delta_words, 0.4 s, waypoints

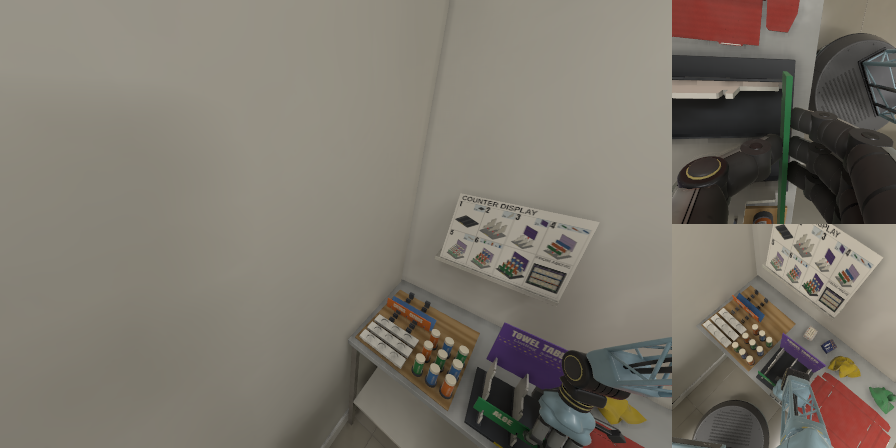R 583 828 284, -8 99 -8, -63 -11 -77, 0, tips 0 -11 175, 30 11 178, 0 11 177, -30 12 178. Base. Camera 953, 0 46 89, 100 0 0

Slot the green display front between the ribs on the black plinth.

R right 2 near 2 tipaway 2 tipright 2t500518491i500487494m500489495r500488495
